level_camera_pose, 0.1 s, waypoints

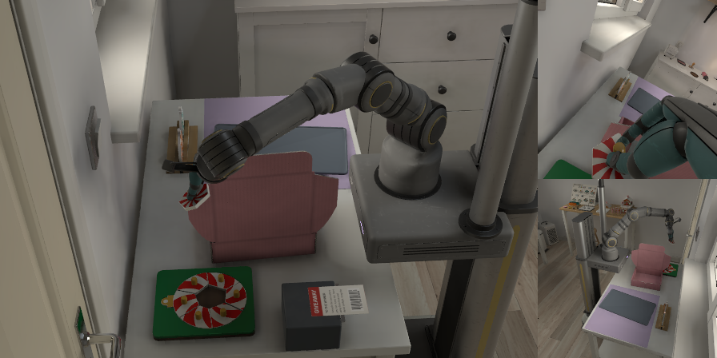R -149 893 1044, -33 94 2, 3 -1 100, 3, tips 14 27 105, 13 48 105, 5 38 53. Base. Camera 1200, 0 64 77, 100 1 0
R463723511467594502503499600003t500500500i500500500m500500500 B500500500

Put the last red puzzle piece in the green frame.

R465745510451587507514500599001t500507498i501494498m500500503
